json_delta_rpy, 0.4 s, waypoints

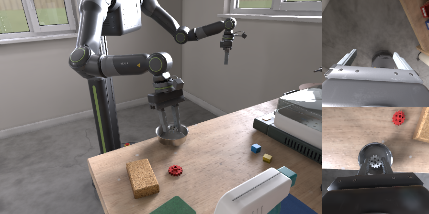R 496 -559 59, 21 -16 -97, -62 -79 0, 37. L 641 234 98, 0 0 -100, 0 -100 0, 110. Camera 659 -1179 431, -28 86 -42, 96 29 -3

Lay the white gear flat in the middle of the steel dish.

{"right": {"position": {"x": -0.3, "y": 1.2, "z": -24.0}, "rotation": {"roll": -0.1, "pitch": 0.0, "yaw": 0.0}, "grip": 0.25}, "left": {"position": {"x": 0.1, "y": 0.3, "z": -0.2}, "rotation": {"roll": -0.1, "pitch": 0.0, "yaw": 0.0}}}
